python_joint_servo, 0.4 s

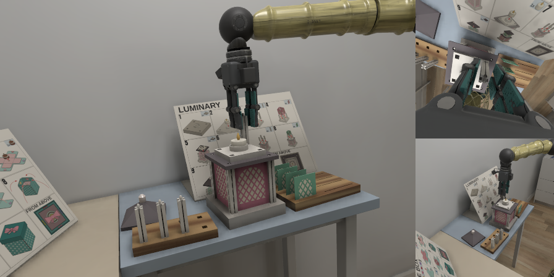R joints 114 27 84 100 112 90 -107, 686 25 223, 0 1 -100, 0 -100 -1, 30. Torso joints 496. Camera 30 365 335, 92 -33 -20, -36 -93 -10
arm.servo_j([1.988, 0.468, 1.461, 1.754, 1.954, 1.579, -1.871])
arm.gripper.move(0.030)
torso.move(0.496)

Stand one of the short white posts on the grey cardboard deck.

arm.servo_j([1.997, 0.465, 1.466, 1.745, 1.964, 1.589, -1.874])
